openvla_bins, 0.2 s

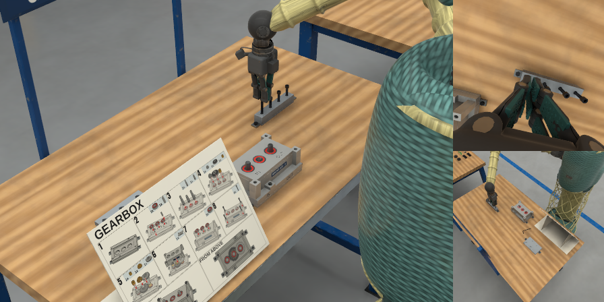R 109 -173 2121, 2 80 60, 64 -47 61, 4. Base. Camera 1242, -2 -80 -60

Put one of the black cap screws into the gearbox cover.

128 117 118 128 126 127 0 128 128 128
